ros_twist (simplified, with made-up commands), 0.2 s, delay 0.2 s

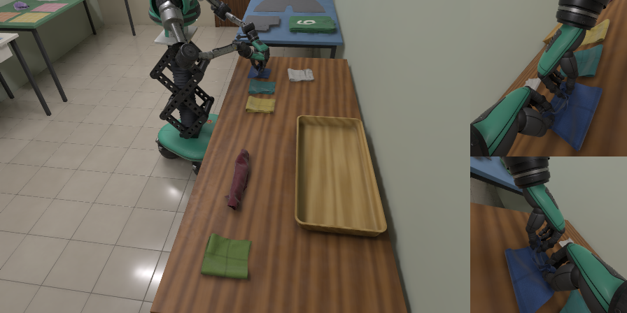R 470 -82 821, 11 12 -99, 81 56 16, 0, tips 16 45 123, 22 57 127, 4 53 125, -13 48 121, -28 50 109. L 481 -10 823, 10 -12 -99, -76 63 -15, 0, tips 16 -45 122, 22 -58 125, 4 -56 124, -12 -51 122, -27 -53 109. Base. Camera 607 -1836 1680, -13 74 -66, 99 14 -3

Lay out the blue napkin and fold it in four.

right_twist: {linear: {x: 0.034, y: -0.005, z: -0.029}, angular: {x: 0.26, y: 0.06, z: -0.03}}
right_gripper: {position: 0.000}
right_thumb: {thumb_x: 0.000, thumb_y: 0.000, thumb_z: 0.000}
right_index: {index_x: 0.000, index_y: 0.000, index_z: 0.000}
right_middle: {middle_x: 0.000, middle_y: 0.000, middle_z: 0.000}
right_ring: {ring_x: 0.000, ring_y: 0.000, ring_z: 0.000}
right_little: {little_x: 0.000, little_y: 0.000, little_z: 0.000}
left_twist: {linear: {x: 0.037, y: -0.001, z: -0.026}, angular: {x: -0.28, y: 0.07, z: 0.11}}
left_gripper: {position: 0.000}
left_thumb: {thumb_x: 0.000, thumb_y: 0.000, thumb_z: 0.000}
left_index: {index_x: 0.000, index_y: 0.000, index_z: 0.000}
left_middle: {middle_x: 0.000, middle_y: 0.000, middle_z: 0.000}
left_ring: {ring_x: 0.000, ring_y: 0.000, ring_z: 0.000}
left_little: {little_x: 0.000, little_y: 0.000, little_z: 0.000}
cmd_vel: {linear: {x: 0.000, y: 0.000}, angular: {z: 0.00}}
